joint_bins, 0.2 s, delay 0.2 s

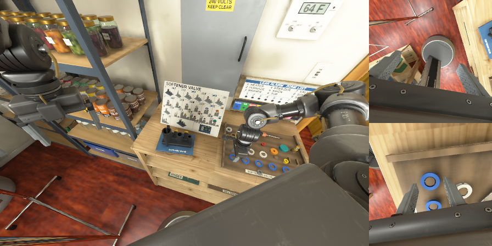R joints 85 65 -121 124 -60 -21 83, 338 -406 882, 0 0 -100, 88 -48 0, 50. L joints 150 13 -139 116 -46 46 -165, 435 196 1244, -10 11 -99, 25 -96 -13, 110. Torso joints 830. Head -20 48. Camera 124 -28 1524, 63 -23 -74, -34 -94 0

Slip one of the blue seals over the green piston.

127 128 128 127 129 128 127 115 128 128 128 128 128 128 128 255 128 128 128
